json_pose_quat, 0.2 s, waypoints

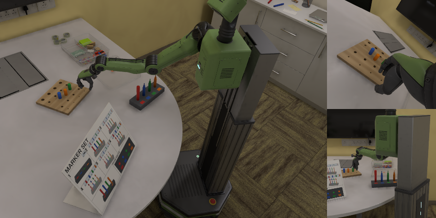R 672 -358 87, 1 0 -100, 88 -47 1, 37, tips 15 21 124, 24 73 125, 6 73 125, -10 41 66. Base. Camera 561 1007 1247, -19 -69 -70, -98 19 8
{"arm": {"position": [0.672, -0.358, 0.087], "rotation": [0.002, 0.859, 0.513, 0.003], "gripper": 0.037, "thumb": [0.015, 0.021, 0.124], "index": [0.024, 0.073, 0.125], "middle": [0.006, 0.073, 0.125], "ring": [-0.010, 0.041, 0.066]}, "base": [0.000, 0.000, 0.000]}

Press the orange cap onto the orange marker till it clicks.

{"arm": {"position": [0.673, -0.359, 0.086], "rotation": [0.001, 0.859, 0.513, 0.002], "gripper": 0.038, "index": [0.024, 0.074, 0.125], "ring": [-0.010, 0.041, 0.065]}, "base": [0.052, 0.000, -0.015]}
